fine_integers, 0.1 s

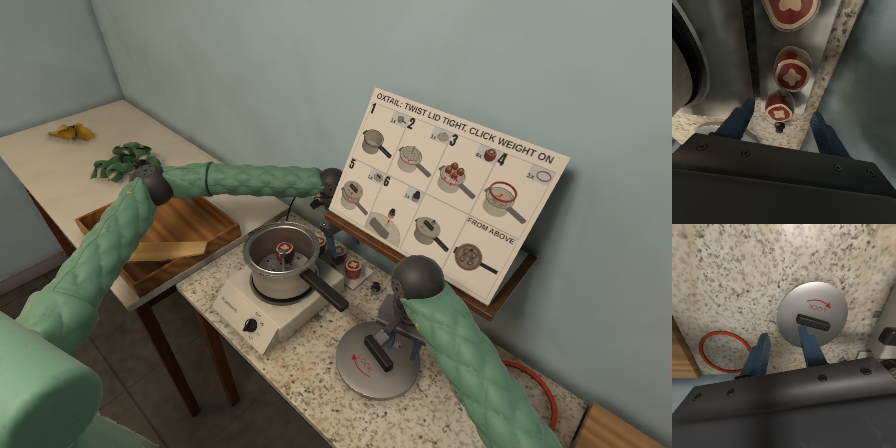R 601 -264 996, 0 0 -100, -18 98 0, 40. L 846 81 876, -5 -30 -95, 98 -17 0, 78. Camera 173 -434 1716, 58 48 -66, 64 -76 1
60092,-26380,99607,-2832,31260,-33,3998,84579,8149,87633,22394,18792,-3453,7769

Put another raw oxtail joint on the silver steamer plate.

60094,-26397,99589,-2832,31257,-36,3998,84293,7892,86705,22384,18758,-3420,7769
